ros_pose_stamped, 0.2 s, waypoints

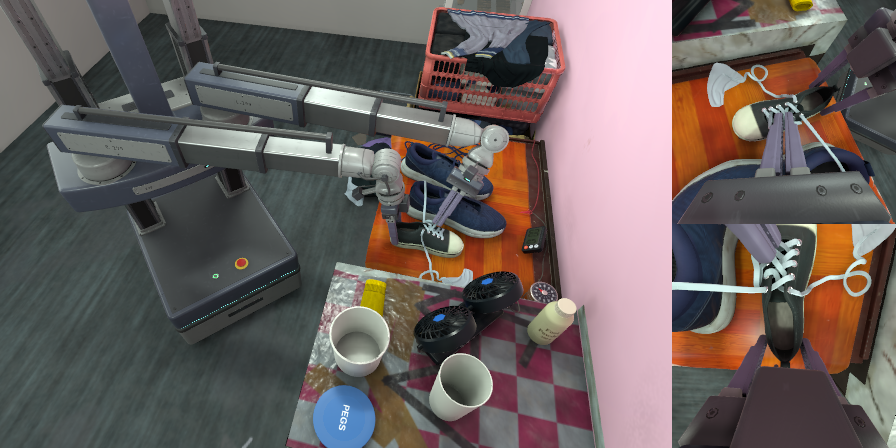R 569 414 33, 15 14 -98, 69 -72 0, 49. L 623 503 80, 12 -62 -78, -86 -46 23, 2. Camera 1034 -57 912, -52 31 -80, 53 85 -1
right_pose: {position: {x: 0.5694, y: 0.4137, z: 0.0325}, orientation: {x: -0.923, y: -0.370, z: -0.097, w: 0.039}}
right_gripper: {position: 0.0488}
left_pose: {position: {x: 0.6231, y: 0.5034, z: 0.0798}, orientation: {x: 0.827, y: -0.453, z: 0.214, w: 0.255}}
left_gripper: {position: 0.0025}

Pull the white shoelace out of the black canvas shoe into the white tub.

right_pose: {position: {x: 0.5697, y: 0.4136, z: 0.0324}, orientation: {x: -0.924, y: -0.369, z: -0.096, w: 0.039}}
right_gripper: {position: 0.0413}
left_pose: {position: {x: 0.6219, y: 0.5157, z: 0.0840}, orientation: {x: 0.822, y: -0.452, z: 0.226, w: 0.264}}
left_gripper: {position: 0.0000}
